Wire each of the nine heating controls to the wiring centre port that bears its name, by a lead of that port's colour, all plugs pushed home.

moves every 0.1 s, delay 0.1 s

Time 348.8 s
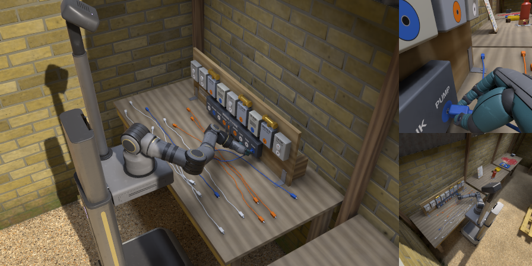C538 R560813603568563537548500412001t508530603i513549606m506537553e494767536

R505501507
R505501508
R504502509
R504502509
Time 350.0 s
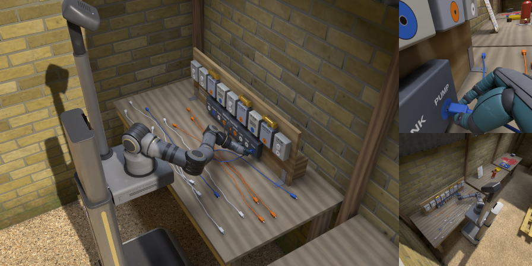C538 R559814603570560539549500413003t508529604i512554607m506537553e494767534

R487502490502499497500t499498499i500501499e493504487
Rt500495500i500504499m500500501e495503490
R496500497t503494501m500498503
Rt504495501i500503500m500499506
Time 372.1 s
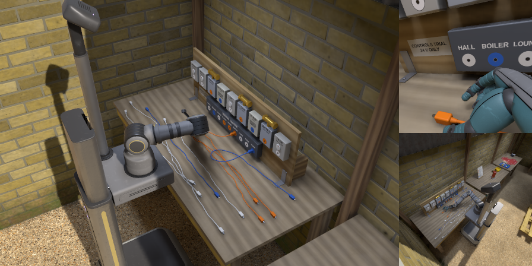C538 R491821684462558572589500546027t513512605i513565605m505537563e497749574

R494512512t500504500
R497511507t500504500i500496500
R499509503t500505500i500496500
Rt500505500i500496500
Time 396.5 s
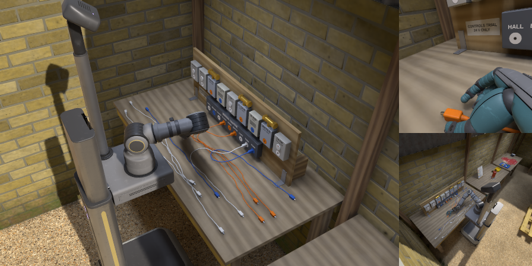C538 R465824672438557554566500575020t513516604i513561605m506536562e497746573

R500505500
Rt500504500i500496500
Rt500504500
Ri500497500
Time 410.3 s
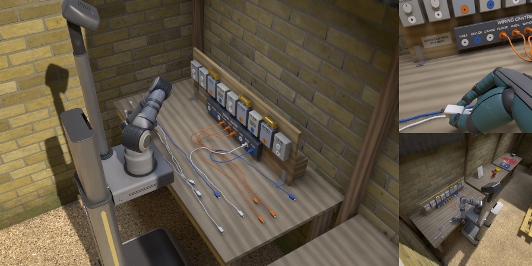C538 R433815665496558582600500505003t513527604i513548605m505537556e456729614

B499522501
B498538501
Rt502511497m500501498 B498549501
B498555501
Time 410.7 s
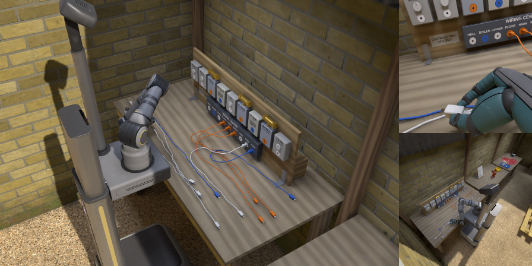C538 R426815676496557582600500505003t513527604i513548605m505537554e448729626

B498555502
B498550501
B499539501
B500524501
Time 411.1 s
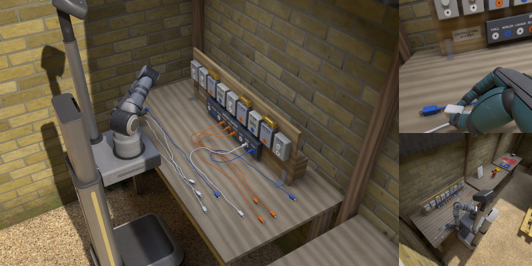C538 R414816695496558582600499506004t513527604i513548605m505538553e437729644

hold
hold
hold
hold
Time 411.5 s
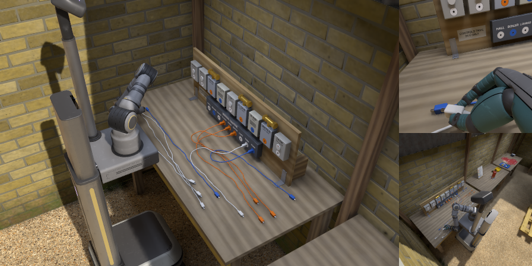C538 R413815696495557582600500506004t513527604i513548605m505538553e436729646

hold
hold
hold
R511496502500503500500
R522493506500506500500
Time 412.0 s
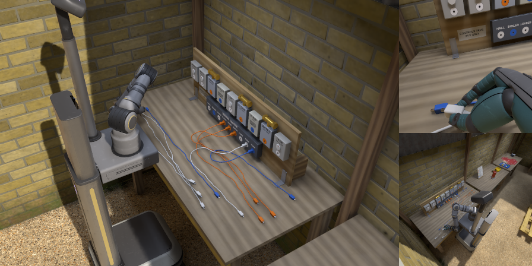C538 R413815697495558582600500506004t513527604i513548605m505538553e436729646

R537489510500510500500
R546486512500513500500
R553484513500516500500
R555484513501516500500
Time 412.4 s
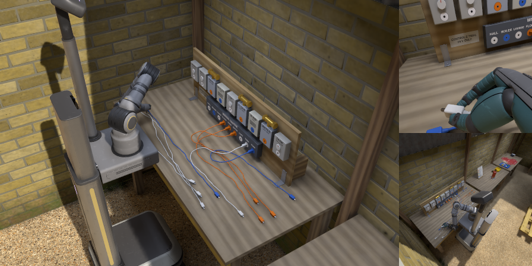C538 R425812700505558582600500495004t513527604i513548605m505538553e440726643

R556485510501517500500
R557486505500517500500
R557488497500518500500e516496487
R557490491500518500500
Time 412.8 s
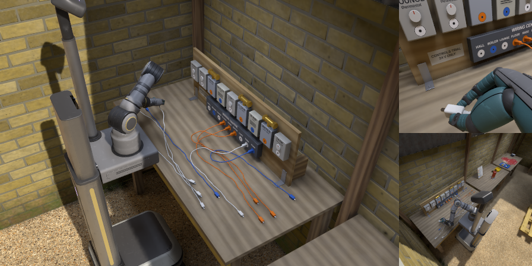C538 R449806704524557578596500471004t513527604i513548605m505538553e447722637

R556494483501519500500
R553496476501518500500
R550499469500518499500
R547500465500517499500
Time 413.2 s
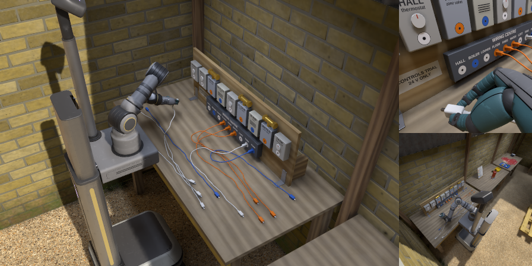C538 R470804698542557571586500449004t513527604i513548605m505538553e452720632

R545502461500517500500
R543503460500516500500
R543504459500516500500e514500483
R543505461500516500500e515502483
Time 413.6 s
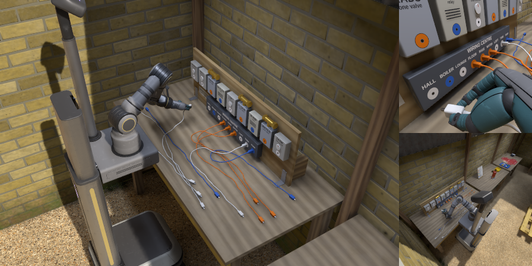C538 R487805684556557560573500432004t513527604i513548605m505538553e457719626

R543507466500516500500
R543509473500515500500
R541512481500514500500
R539514489500513500500
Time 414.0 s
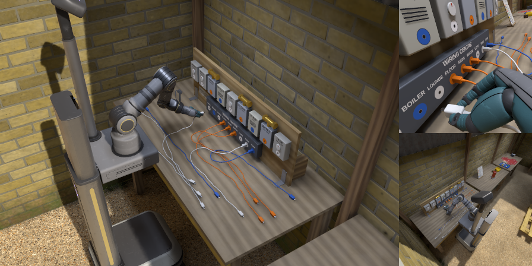C538 R504808672567557548558500419004t513527604i513548605m505538553e462723622

R534515495500511500500
R527513499500509500500
R516507500t500511496
R507503499
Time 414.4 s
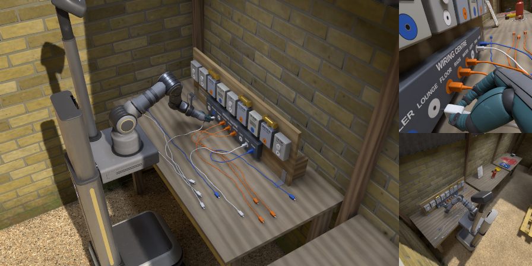C538 R515813670573557539547500412004t513527604i513548605m505538553e465729624

hold
hold
hold
R501499501
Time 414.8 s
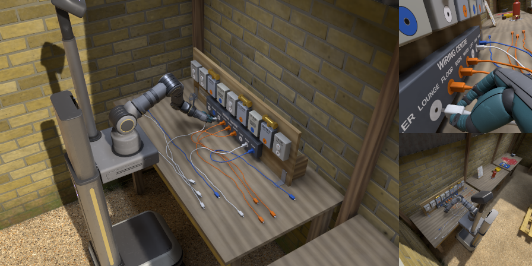C538 R517814670573557538546500411004t513527604i513548605m505538553e465730624

R503499502
R503500503
R504500502
R504500502
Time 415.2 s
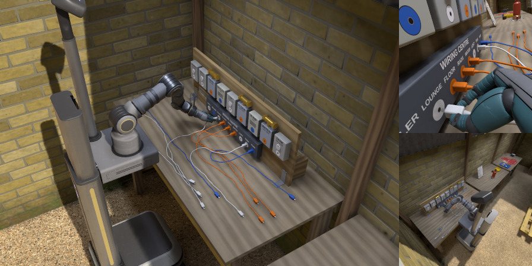C538 R518814671573557538546500411004t513527604i513548605m505538553e465731624

R504499502
R504499502
R505499502
hold
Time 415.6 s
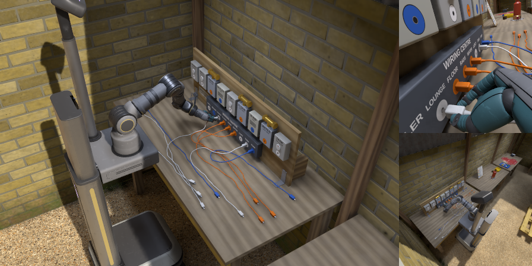C538 R519814671573557538546500411004t512527604i513548605m505538553e465731624

hold
hold
R504500502t503518494i503482492m500500501
R505500504t505527489i505474486
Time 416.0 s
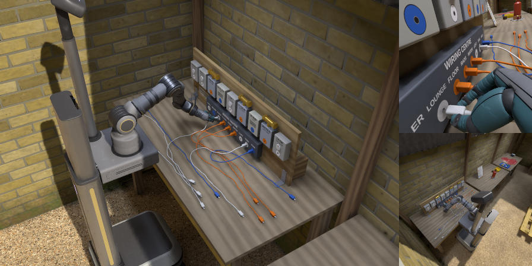C538 R519814671573557538546500411003t511527604i513548605m505538553e465731624

R507501506t505527488i504472485
R509501509t507526488i502472484
R510502510i504472485m500500499
R511501510t510525488
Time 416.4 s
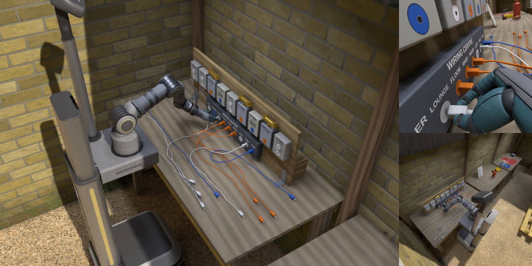C538 R520813672573557537545500411001t508530603i513549605m505538553e465732625

R511501509t507525488
hold
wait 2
R505500503t504514496i503484494
R502499501t501500500i500499500
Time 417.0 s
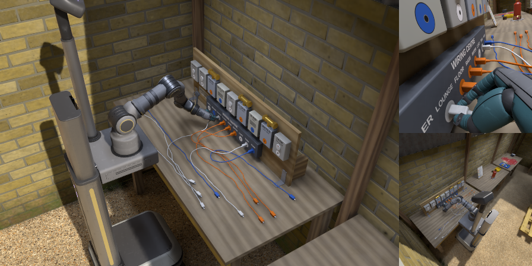C538 R521813673573557537545500411001t508529603i513549605m505538553e465733625

R501499500t500499500i500501500
R500500500t500499500i500502500
R498500499t500499500i500502500
R496499498t501498500i500502500
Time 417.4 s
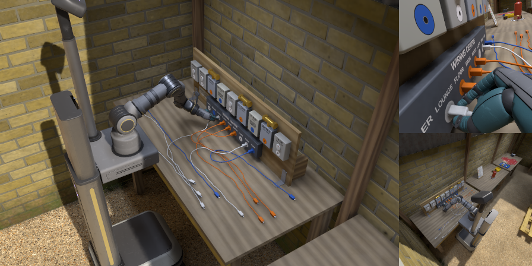C538 R521813673573557538546500411005t508527603i513552606m505538553e465732625

R490492494t502491500i499509499m500499504
R483484490t503486501i500514499
R474478489500497500500t503482501i500517500m500499507
R467477491500494500500t502488501i500512500m500500505e492472488
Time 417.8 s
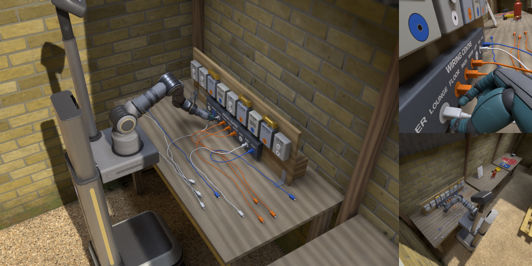C538 R516810670573557538546500411019t510517604i513562605m505537556e464726623

R461482498500489500500t502493500m500500505e491475490
R458490505500484500500
R459496511500481500500m500500502
R460500514500479500500
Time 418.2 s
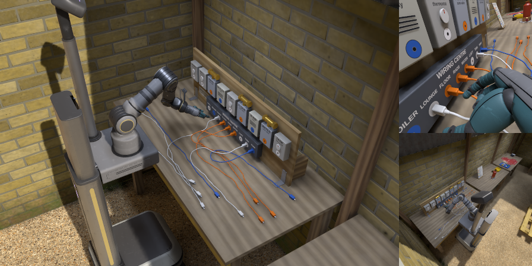C538 R501804671566557549560500420033t513508604i513571605m505536562e460717620

R461502516500479500500
R461502516500479500500
R462502516500479501500
R462502516500479501500
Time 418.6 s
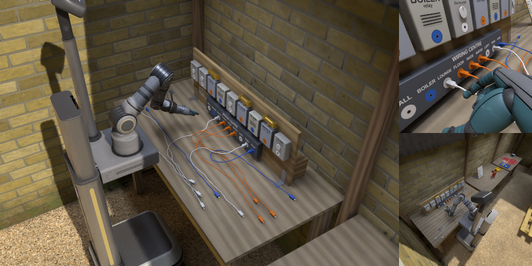C538 R488804676553557563577500436033t513508604i513571605m505536562e457715621

R462502516500479500500
R462501516500479500500
R463501516500478500500
R463501516500478500500
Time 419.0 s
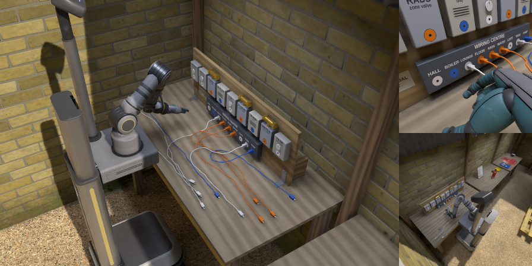C538 R470805683531557576593500463033t513508604i513571605m505536562e454713624

R463502516500479500500e498501504
R462502516500479501500
R462502517500479501500
R463503516500479500500
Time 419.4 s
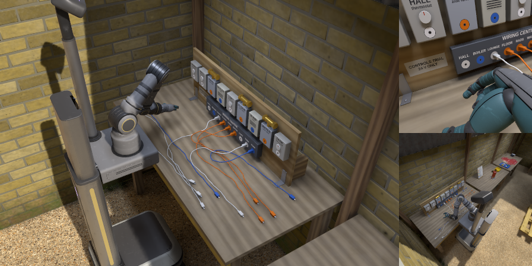C538 R457806689512557581599500486033t513508604i513571605m505536562e453714625

R464505516500479500500
R466507516500478500500
R468511515500478500500
R469515514500479500500
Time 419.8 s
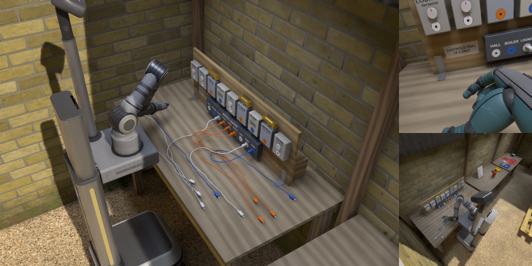C538 R441808696486557581599500517033t513508604i513571605m505536562e451716629

R472520513500480501500
R474522512500480501500
R481521509500483500500
R486517507500487500500
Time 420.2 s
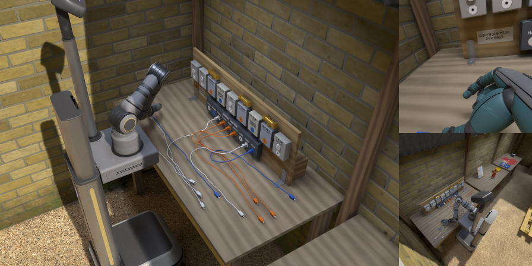C538 R429816700466557574591500542033t513508604i513571605m505536562e453723633

R492510504
hold
R500500499500499500500
hold
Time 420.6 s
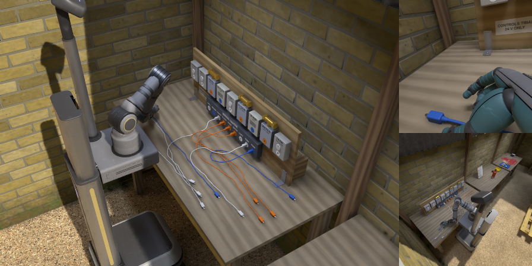C538 R426819702459557571587500550033t513508604i513571605m505536562e453725634

hold
R498501506t500503500i500497500
R495503513t500506500i500495500
R491505519i500495500
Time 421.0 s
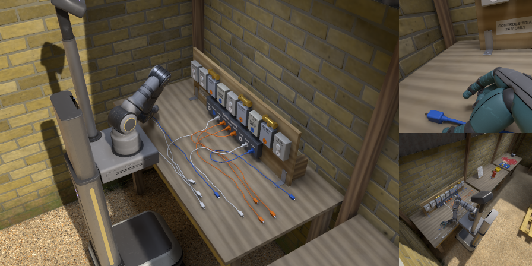C538 R425820703459557571587500550031t513509604i513570605m505536562e452726635

R490507520500499500500t500505500i500495500
R492510517t500504500i500495500
R495512512t500504500i500495500
R498511506t500504500i500495500
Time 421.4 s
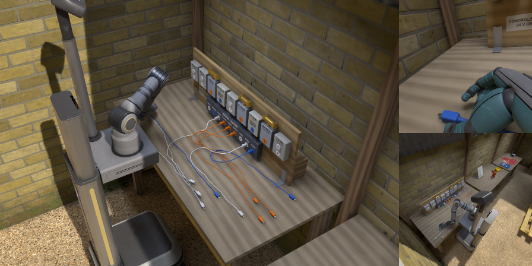C538 R422823710458557570586500551022t513515604i513563605m505536562e450731639

R499508502t500504500i500495500
R500505500t500504500i500495500
Rt500504500i500495500
Rt500504500i500495500
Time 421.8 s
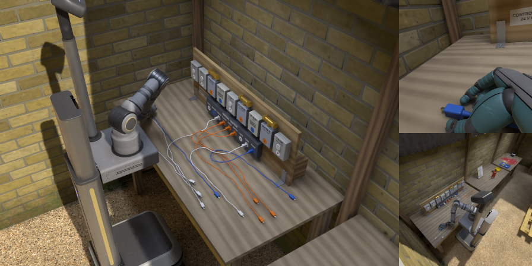C538 R421826711458557571586500551015t513519604i513558605m505536562e450734640

Rt500504500i500495500
Rt499504500i500495500
Rt499504500i500495500
R500496499t499504500i500494500
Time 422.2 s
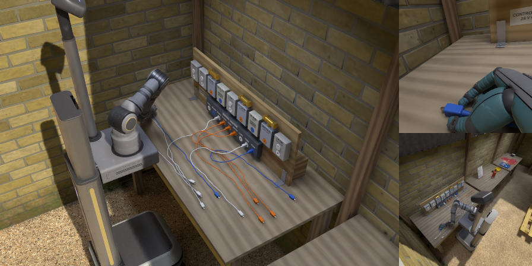C538 R421826711458557570586500551008t513523605i513552606m505536562e450734640

R500492499t500505500i501494500
R501486500t500503500
R501481500t501504499i501495498
R501477499t501508497i501492496m500500498
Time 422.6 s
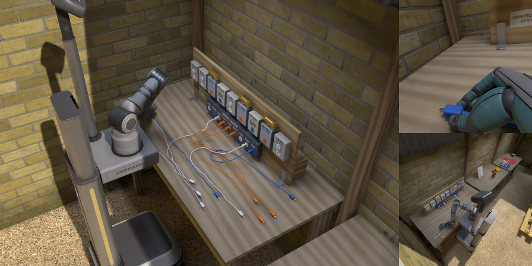C538 R421823711458558570586500551005t512525605i513549606m505536562e450730639

R500476499t502512496i502489495m500500497
R501483499t501512496
Rm500500497
Rm500500497
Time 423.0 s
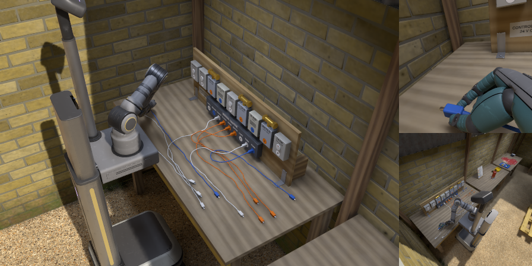C538 R421816711458558570586500551003t513526604i514548605m505537559e449724636

hold
hold
R508494501500504500500m500500497
R517489503500509500500
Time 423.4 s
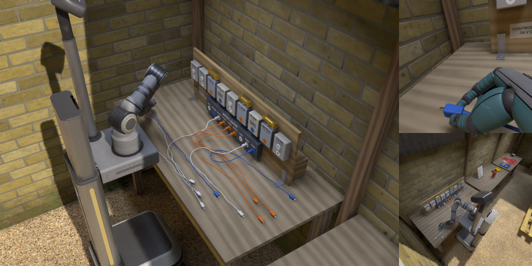C538 R422815711459558571587500550003t513526604i514548605m505537556e449724636

R529482505500514500500
R536477506499518501500t502511497m500500498
R540475505499520501500
R540476503499521500500
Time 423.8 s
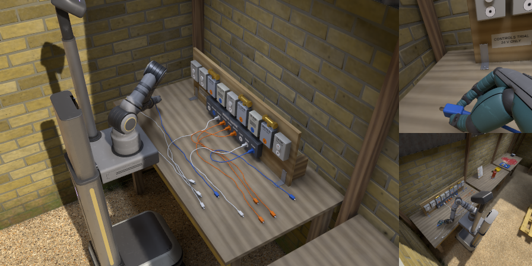C538 R434808714474558577595501531004t513526604i514548605m505537554e448718633

R541479499499521500500
R541481496499521500500
R540484492499521500500
R539487489499521500500
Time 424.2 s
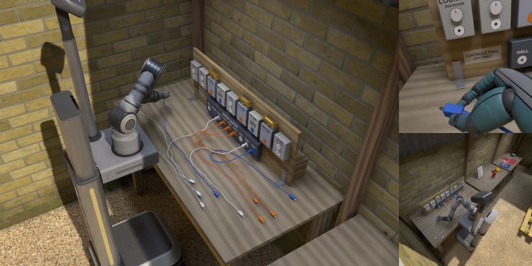C538 R448801714493559581600502507004t513526604i514548605m505537553e447714630

R538491484499522500500
R538494480499522500500
R537496476499521500500
R537499473499521500500
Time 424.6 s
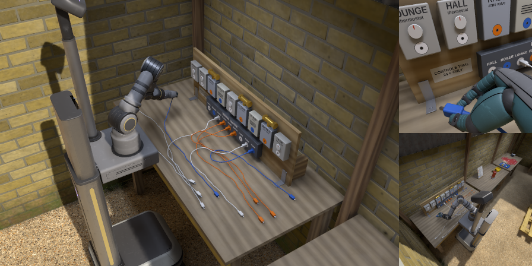C538 R465798707518560578597502476004t513526604i514548605m505537553e447711628

R537502469499521500500e508502495
R536504467499522500500e510504496
R535505465499522500500
R535506465499521500500
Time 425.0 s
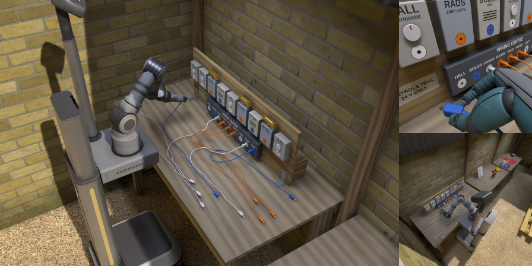C538 R479799695539561569587501450004t513526604i514548605m505537553e450712626

R535508467499521500500
R536510470499521500500
R537514476499521500500
R537517482499521500500
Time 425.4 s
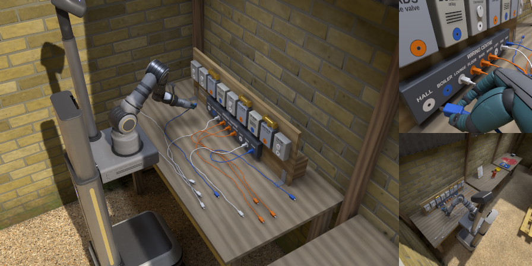C538 R494803683556562556570501429004t513526604i514548605m505537553e454715626

R536521491499520500500
R534522497499518500500
R528520500499515500500
R522516501500512500500
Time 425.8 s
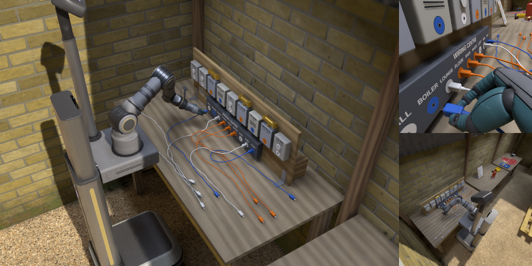C538 R507811681567563540551500414004t513526604i514548605m505537553e458727631

R513509500
hold
R501500499500500500500
hold
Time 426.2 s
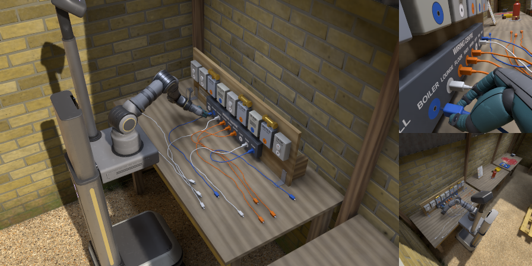C538 R510814681569563536546500411004t513526604i514548605m505537553e458731632

hold
R502500501500499502500
R503500503499498503500
R504499503
R504499502
